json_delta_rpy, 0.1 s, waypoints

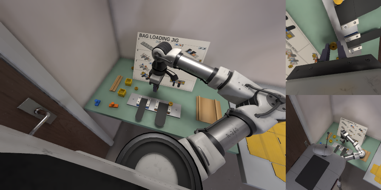R 638 54 912, -1 0 -100, -98 20 1, 23. Base. Camera 241 20 1376, 57 16 -81, 27 -96 0

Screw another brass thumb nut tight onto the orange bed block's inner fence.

{"arm": {"position": {"x": -13.6, "y": -7.0, "z": 0.0}, "rotation": {"roll": 0.0, "pitch": 0.0, "yaw": 20.0}, "grip": 0.00}, "base": {"forward": 0.3, "left": -0.4, "turn_left": 0.0}}
